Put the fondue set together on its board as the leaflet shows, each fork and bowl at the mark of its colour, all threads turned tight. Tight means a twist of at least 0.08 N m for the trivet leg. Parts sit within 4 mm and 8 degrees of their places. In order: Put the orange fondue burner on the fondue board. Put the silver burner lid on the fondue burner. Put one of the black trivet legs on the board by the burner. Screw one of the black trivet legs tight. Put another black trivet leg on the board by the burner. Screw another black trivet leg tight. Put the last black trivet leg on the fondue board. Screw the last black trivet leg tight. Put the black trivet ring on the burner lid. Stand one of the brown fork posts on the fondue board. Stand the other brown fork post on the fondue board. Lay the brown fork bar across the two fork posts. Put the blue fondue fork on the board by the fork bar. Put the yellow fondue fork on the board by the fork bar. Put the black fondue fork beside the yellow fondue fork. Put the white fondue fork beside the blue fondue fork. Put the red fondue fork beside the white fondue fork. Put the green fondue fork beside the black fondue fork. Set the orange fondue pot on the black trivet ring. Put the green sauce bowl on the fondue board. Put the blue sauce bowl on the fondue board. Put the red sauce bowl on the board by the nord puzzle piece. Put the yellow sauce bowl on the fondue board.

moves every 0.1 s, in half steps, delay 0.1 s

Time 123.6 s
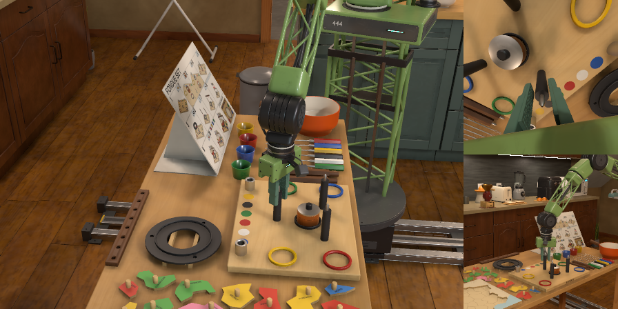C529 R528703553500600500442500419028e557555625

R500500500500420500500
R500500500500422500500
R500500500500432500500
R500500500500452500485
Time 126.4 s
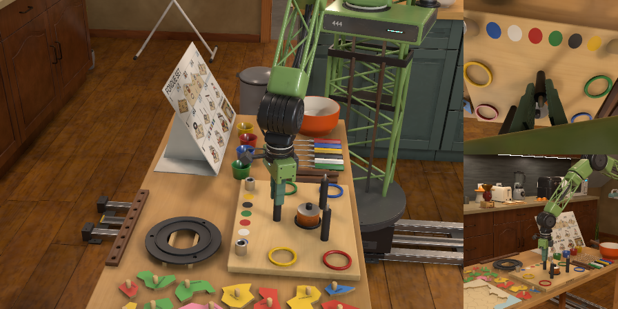C529 R528704552500600500479500598019e557555625

R503498502500582500500
R504498500500582500500
R504498500500582500500
R504498500500582500500
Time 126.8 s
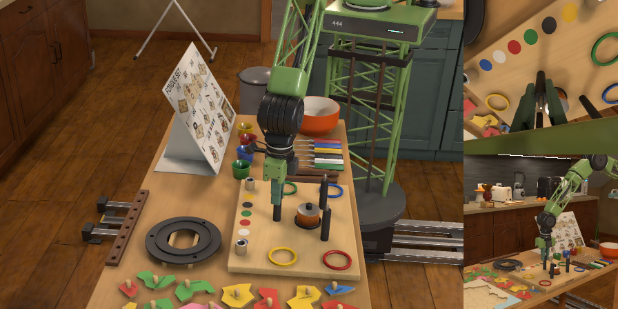C529 R528704553500600500539500592019e557555625

R504498500500582500500
R504498500500582500500
R503498499500582500500
R503498499500582500500
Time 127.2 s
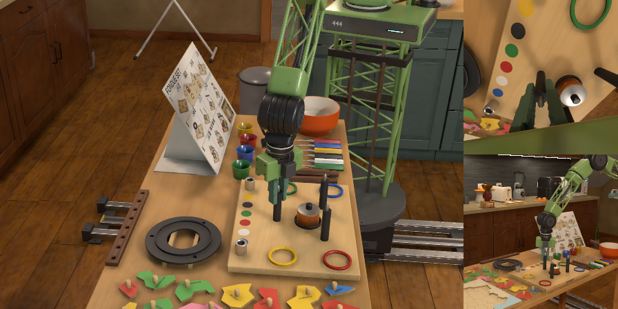C529 R528704553500600500585500553019e557555625

R503498499500578500500
R504498498500568500500
R503498499500550500500
R503498499500526500500
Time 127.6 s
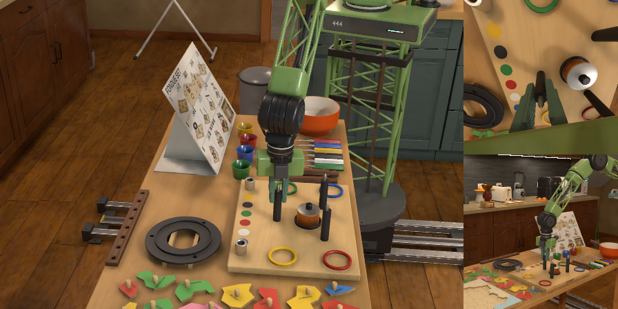C529 R528704553500600500600500500019e557555625

hold
hold
R501498498500484500510
R501498498500466500509
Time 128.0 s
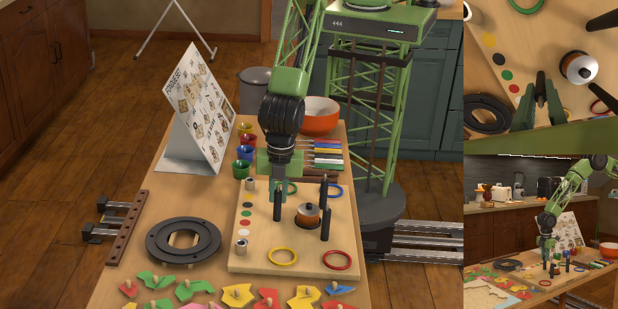C529 R528704553500600500599500489019e557555625

R501498498500446500500
R500500500500430500500
R500500500500422500500
R500500500500420500500
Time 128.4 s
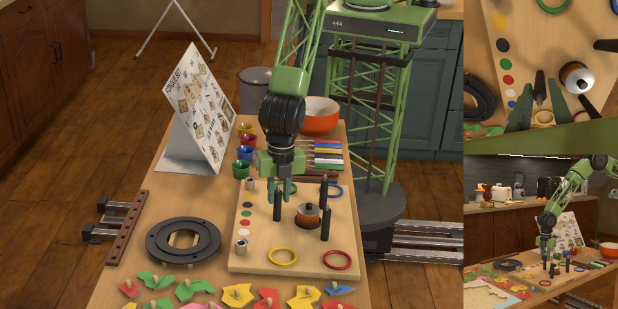C529 R528703552500600500598500520028e557555625

R500500500500420500500
R500500500500420500500
R500500500501420498500
R500500500501422498500
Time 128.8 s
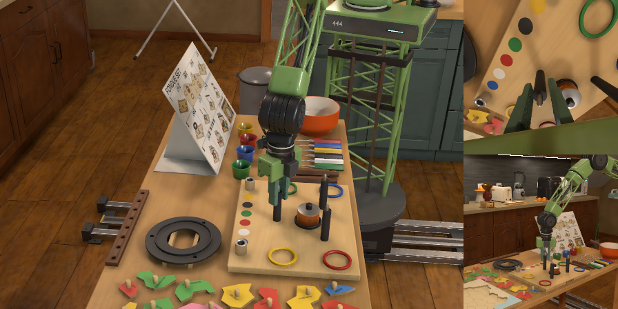C529 R528703553500600500563500577028e557555625

R500500500500422500500
R502500501500420500500
R502500501500420500500
R499500502500420500500
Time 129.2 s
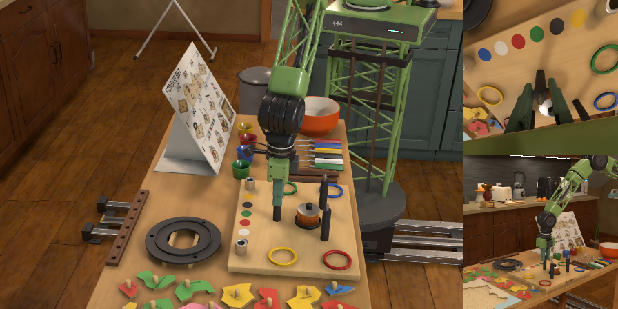C529 R528703553500600500508500600028e557555625

R500500500500420500500
R500500500500420500500
R500500500500422500500
R500500500500422500500
